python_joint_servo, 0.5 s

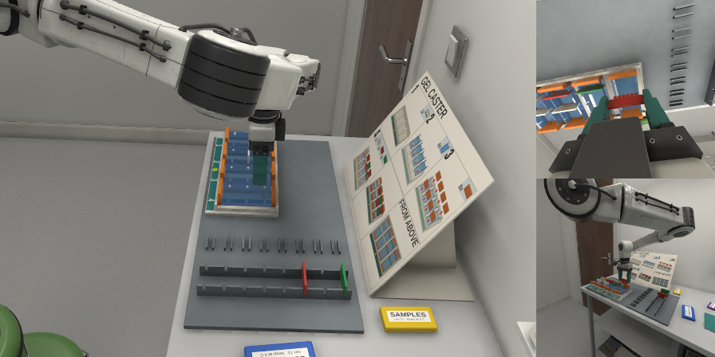R joints 37 87 -112 110 -101 71 -105, 698 107 103, 0 0 -100, 0 -100 0, 59. Torso joints 557. Base. Camera 686 -802 707, 3 82 -57, 100 0 5
arm.servo_j([0.654, 1.513, -1.951, 1.918, -1.764, 1.237, -1.833])
arm.gripper.move(0.059)
torso.move(0.557)
base.move(0.000, 0.000, 0.000)

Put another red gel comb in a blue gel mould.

arm.servo_j([0.456, 1.456, -1.930, 1.889, -1.802, 1.269, -1.654])
arm.gripper.move(0.049)
